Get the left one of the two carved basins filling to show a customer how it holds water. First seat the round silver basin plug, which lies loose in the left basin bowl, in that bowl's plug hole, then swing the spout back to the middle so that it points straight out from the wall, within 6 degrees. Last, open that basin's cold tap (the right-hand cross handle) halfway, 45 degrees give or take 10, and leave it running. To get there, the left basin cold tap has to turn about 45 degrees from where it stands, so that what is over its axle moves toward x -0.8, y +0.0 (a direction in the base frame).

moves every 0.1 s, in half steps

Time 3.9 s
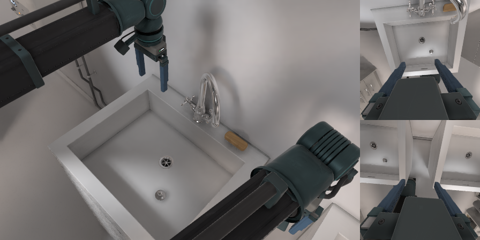C552 R552643299500600499572499431080e531580285 L483643396500600500573500432080e467580376

R498496499500500500464 L498496499
R489496507500496500500 L488496508
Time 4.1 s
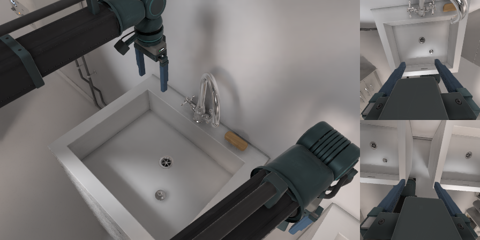C552 R552643299500600499573499431080e531580285 L483643396500600500573500432080e467580376

R476496519500492500500 L473496522
R457496534500484500500 L453496542
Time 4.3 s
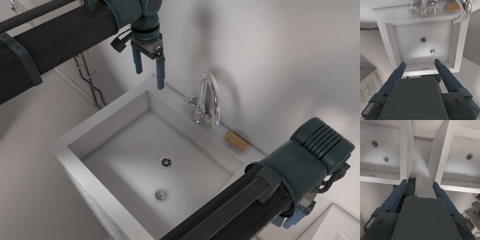C552 R549643302500600499575499434065e530580286 L480643399500600500573500432080e464580378

R442496547500478500500 L439496558
R432496556500476500500 L428496569
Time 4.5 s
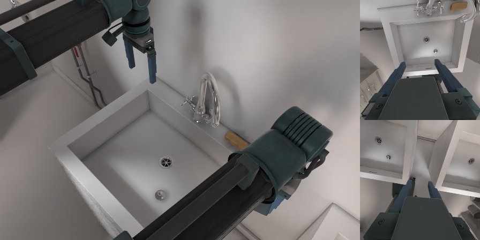C552 R543643307500600499581499441044e525580290 L473643406500600500573500432080e459580383

R429496560502474499500 L422496573
R429496560502474499500 L422496573
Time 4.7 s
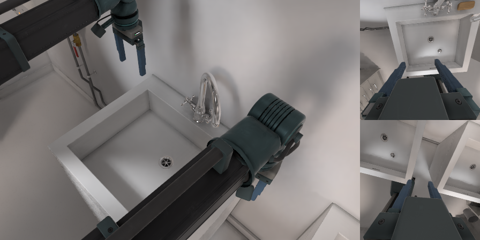C552 R536643314501600500586499449044e518580295 L465643413500600500573500432080e453580390

R429496559500474500500 L422496571
R429496559500474500500 L422496571
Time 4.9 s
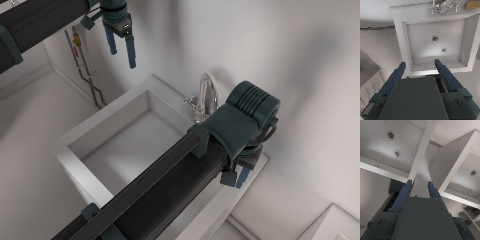C552 R528643320501600499590499457044e512580301 L457643421500600500573500432080e446580397

R429496559501474502500 L422496573
R431496558501472502500 L424496572
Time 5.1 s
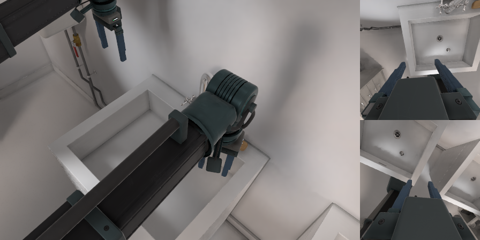C552 R521643326500600499594499466044e506580306 L449643429500600500573500432080e439580404

R431496560501472502500 L424496570
R431496558502474499500 L424496570
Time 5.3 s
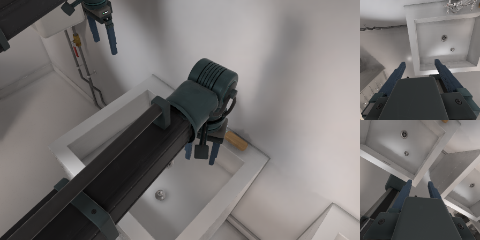C552 R514643333500600499597500476044e500580311 L441643436500600500573500432080e432580411

R429496559502474499500 L422496571
R429496559500474500500 L422496573
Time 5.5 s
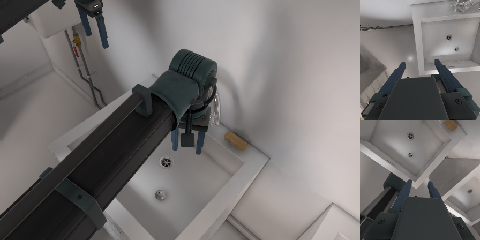C552 R507643339501600500599499485044e494580317 L432643444500600500573500432080e425580418

R431496558501474502500 L424496570
R433496558501474502500 L426496570
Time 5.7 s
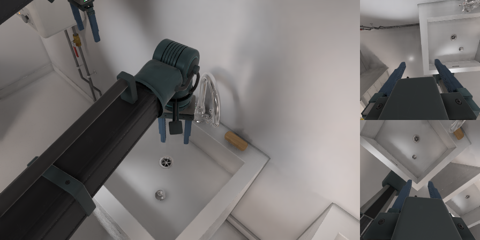C552 R499643346500600500600500494044e488580323 L425643451500600500573500432080e419580425

R432496556502474501500 L425496568
R439496550502476499500 L434496561
